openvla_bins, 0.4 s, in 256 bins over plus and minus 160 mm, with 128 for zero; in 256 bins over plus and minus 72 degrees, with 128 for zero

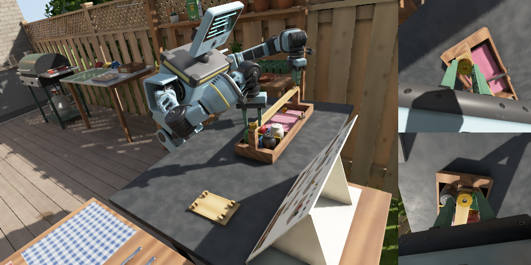R 214 -38 985, 16 87 46, -94 -1 34, 42. L 501 -266 1281, 16 87 47, 12 46 -88, 28. Base. Camera 1425, -17 -87 -47

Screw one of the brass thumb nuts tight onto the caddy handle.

128 128 128 115 61 93 98 128 128 128 128 128 128 51 128 128 128
